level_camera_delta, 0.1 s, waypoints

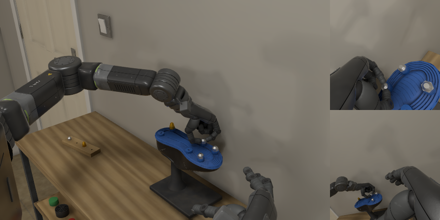R 82 429 561, -44 22 87, 84 -25 48, 96, tips 15 -12 123, 21 106 124, 4 106 125, -13 107 122, -28 104 102. L 81 581 992, -1 100 1, -95 -1 -31, 4, tips 18 -33 106, 18 -59 107, 7 -44 66, -10 -40 59, -21 -40 53. Base. Camera 785, -2 43 90, 100 6 0

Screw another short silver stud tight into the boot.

R500500500500500500500 L502500500499563499497t500498499i500503499m500500500r499498500l500499500 B499500500
